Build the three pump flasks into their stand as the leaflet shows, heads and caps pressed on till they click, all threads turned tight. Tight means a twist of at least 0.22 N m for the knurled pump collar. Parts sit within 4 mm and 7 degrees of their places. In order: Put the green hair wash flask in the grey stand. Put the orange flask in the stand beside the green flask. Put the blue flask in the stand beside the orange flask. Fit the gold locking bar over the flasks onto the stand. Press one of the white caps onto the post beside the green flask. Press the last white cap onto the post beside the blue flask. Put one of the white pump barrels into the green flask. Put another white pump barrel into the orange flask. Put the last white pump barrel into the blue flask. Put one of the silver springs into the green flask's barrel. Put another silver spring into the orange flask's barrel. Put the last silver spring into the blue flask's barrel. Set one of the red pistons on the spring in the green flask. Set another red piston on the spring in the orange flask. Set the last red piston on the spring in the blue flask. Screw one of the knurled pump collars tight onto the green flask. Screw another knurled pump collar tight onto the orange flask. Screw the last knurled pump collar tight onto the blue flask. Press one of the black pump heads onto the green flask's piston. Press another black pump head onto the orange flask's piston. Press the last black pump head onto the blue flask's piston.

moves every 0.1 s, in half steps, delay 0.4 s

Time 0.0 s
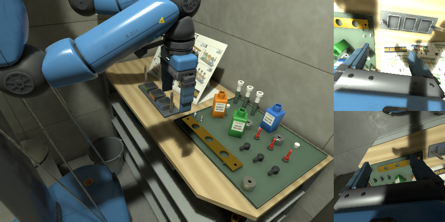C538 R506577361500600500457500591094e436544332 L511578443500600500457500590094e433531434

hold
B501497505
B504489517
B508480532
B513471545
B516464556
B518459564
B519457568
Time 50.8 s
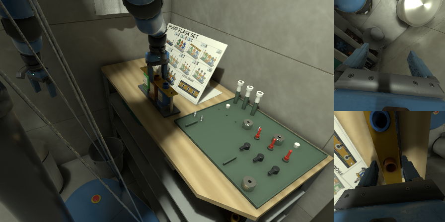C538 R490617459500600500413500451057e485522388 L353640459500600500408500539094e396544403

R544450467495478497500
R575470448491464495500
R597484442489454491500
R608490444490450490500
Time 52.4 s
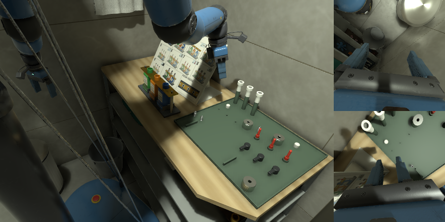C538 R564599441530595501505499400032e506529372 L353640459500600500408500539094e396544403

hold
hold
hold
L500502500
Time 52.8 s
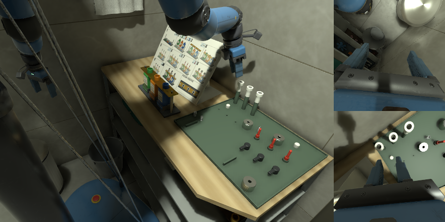C538 R574598442534594506518499402032e511526374 L353640459500600500408500539094e396544403

R501508498e500508500 L500508500e500508500
R501522498e500522500 L500520500e500522500
R500536500e502534501 L500534500e500536500
R501544503e502538501 L500546500e499540502
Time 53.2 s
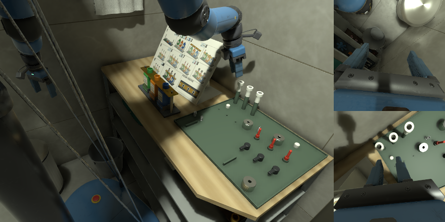C538 R574598442534594506518500402032e510526374 L353641459500600500408500539094e396544403

R501550503e503538502 L500550500e497540505
R500546500e502540501 L500544500e498540503
R499538497e499542497 L500540500e500540500
R499536497e499542497 L501538498e501540498
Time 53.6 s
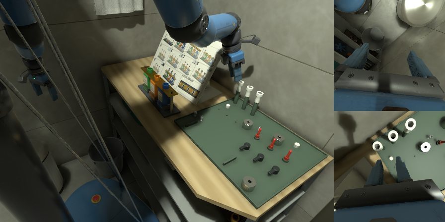C538 R574606442534594506518500402032e511533374 L353648459500600500408500539094e395550404

R500538500e500540500 L501538498e501540498
R500540500e500540500 L500538500e500540500
R500540500e500540500 L500540500e500540500
R500540500e500540500 L500540500e500540500
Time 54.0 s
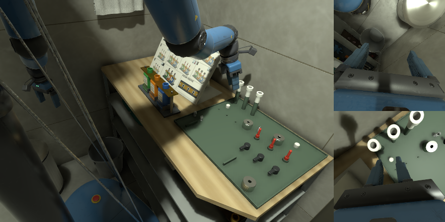C538 R574615442534594506518500402032e511542374 L353658459500600500408500539094e395559404

R500538500e500540500 L500538500e500540500
R500538500e500540500 L500538500e500540500
R500534500e499542497 L500534500e501540498
R500524500e498542496 L500524500e504540493
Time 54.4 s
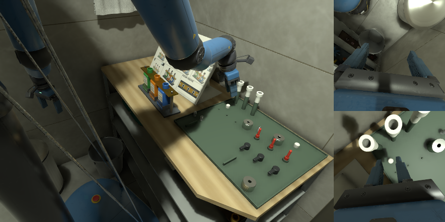C538 R574625442534594506518499402032e511551374 L353667459500600500408500539094e395568404

R500512500e499524497 L500512500e503522495
hold
hold
hold
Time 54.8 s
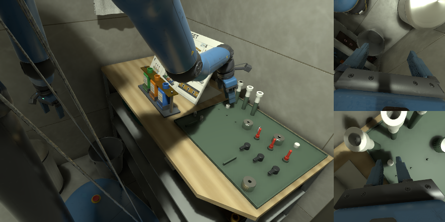C538 R574632442534594506518500402032e511560374 L353674459500600500408500539094e396577403

hold
R498514499502500501500
R498528499
R501532498
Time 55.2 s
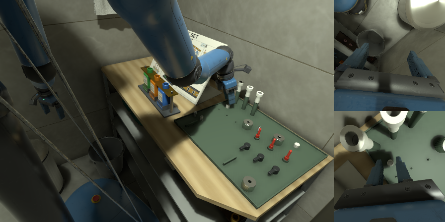C538 R574632442534594506518500402032e511560374 L353675459500600500408500539094e396578403

R500528500
R500520500
R500508500
R500502500
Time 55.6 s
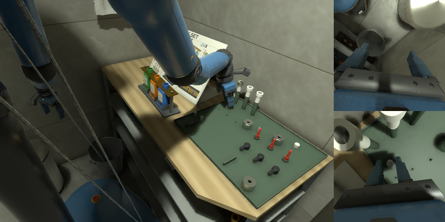C538 R574637442534594506518500402032e511560375 L353675459500600500408500539094e396578403

hold
R500500500499500502476
R500500500
R500500500500500500500
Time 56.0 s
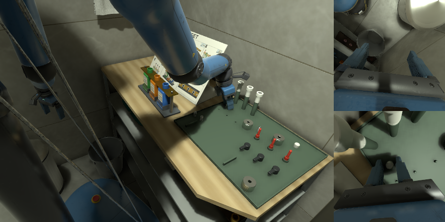C538 R574640442534594506518500402032e512559376 L353675459500600500408500539094e396578403

hold
hold
hold
hold
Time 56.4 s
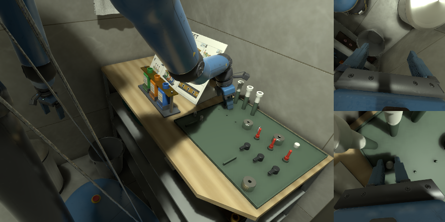C538 R574640442533594506518500402017e512558376 L353675459500600500408500539094e396578403

hold
R498474499
R497442501
R491412504500498500500
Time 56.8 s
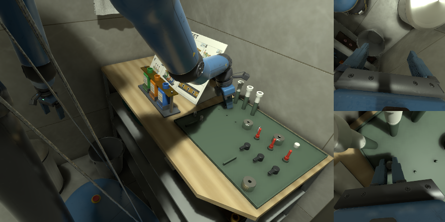C538 R574640442533594506518500402017e512559376 L353675459500600500408500539094e396578403

R480392507
R467384513500496500500
R458384517499494502500
R453384522497492501500
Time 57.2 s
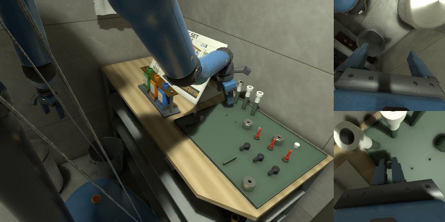C538 R573628443533594507518501402017e510562373 L353675459500600500408500539094e396578403

R449386524498492499500
R444392526500492500500
R444404526499492502500
R448434523499492502500
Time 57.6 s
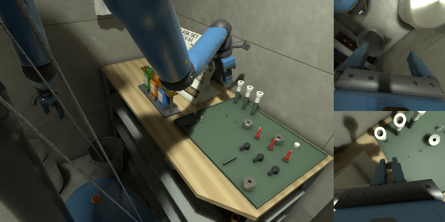C538 R564603446533594508523500403017e506563373 L353675459500600500408500539094e396578403

R449466524499492502500
R435498530500492500500
R417518538500488500500
R399532544500484500500
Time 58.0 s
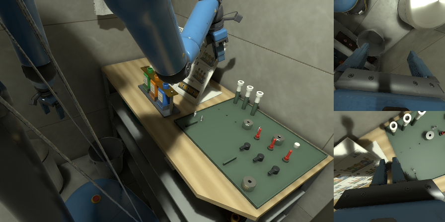C538 R552583452533594510529501404017e503560379 L353675459500600500408500539094e396578403

R390536548500484500500
R388536547500484500500
R390536548502484501500
R390538548501484503500
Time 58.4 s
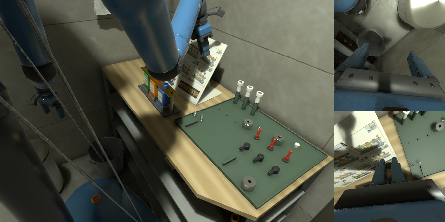C538 R534585460532594513537500407017e496560381 L353675459500600500408500539094e396578403

R389538550499484502500
R389536550500482500500
R389536550502482501500
R391536546502484501500
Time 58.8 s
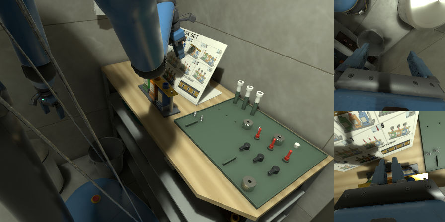C538 R510594470530594516548500412017e486560384 L353675459500600500408500539094e396578403

R397534543502486501500
R417528536502488501500
R442520525501490503500
R472510514
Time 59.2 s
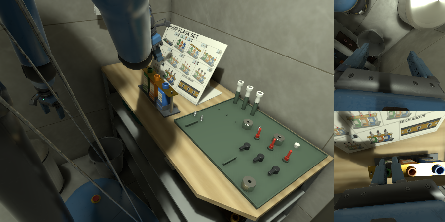C538 R485603481528594520559499419017e476554390 L353675459500600500408500539094e396578403

hold
hold
hold
R507504504
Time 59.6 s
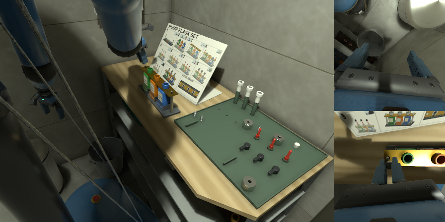C538 R471607487526594522564500424017e470549395 L353675459500600500408500539094e396578403

R513508510
R512512511
R510514510
R507512504
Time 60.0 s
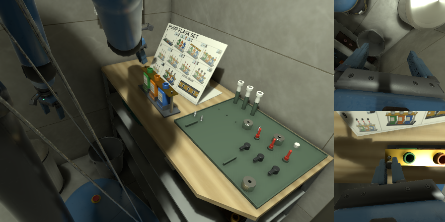C538 R472608487525594522564500424017e470549395 L353675459500600500408500539094e396578403

R503512499
R500514500
R500516500
R500518500
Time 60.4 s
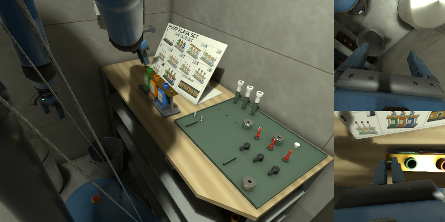C538 R474611489525594522564500424017e471546398 L353675459500600500408500539094e396578403

R500518500
R501514498
R501512498 L500500500
R501508498498500499500
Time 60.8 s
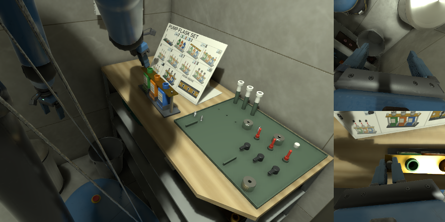C538 R474614489525594522565500424017e471545398 L353675459500600500408500539094e396578403

R501502498
R501498498
R501494498
hold
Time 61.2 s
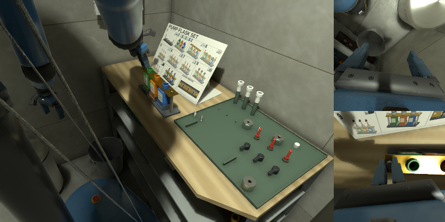C538 R474614489526594522564500424017e471545398 L353675459500600500408500539094e396578403

hold
R499498497
hold
hold
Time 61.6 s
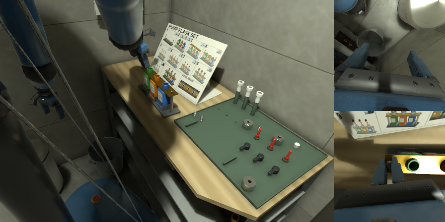C538 R474614489526594522565500424017e471546398 L353675459500600500408500539094e396578403

hold
R501498498500500500511
hold
hold
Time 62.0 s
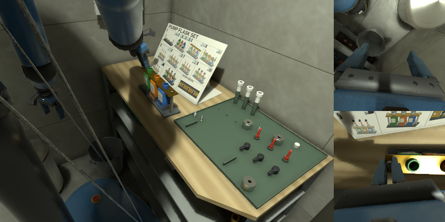C538 R474614489526594522565500424017e471546398 L353675459500600500408500539094e396578403

hold
hold
hold
R498498499
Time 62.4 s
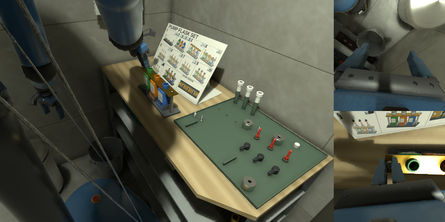C538 R474614489526594522565500424017e471546398 L353675459500600500408500539094e396578403

R500480500
R504456498500500500504
R523446483500504500500
R547450467498506499500
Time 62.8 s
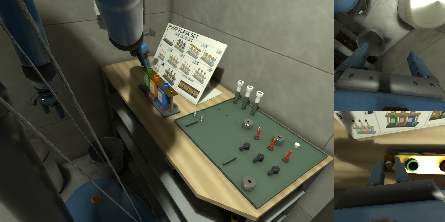C538 R474614489526594522565500424028e471546398 L353675459500600500408500539094e396578403

R570464450498510499500
R590482438500514500500
R600496430500514500500
R601504428498516499500
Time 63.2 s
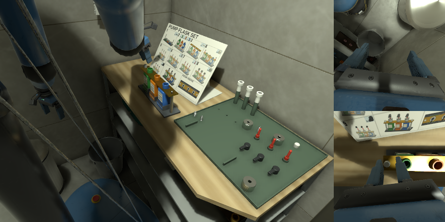C538 R479603485526594521563500422032e473551393 L353675459500600500408500539094e396578403

R601510428498516499500
R600510430500516500500
R598510429500516500500
R598510429498514499500
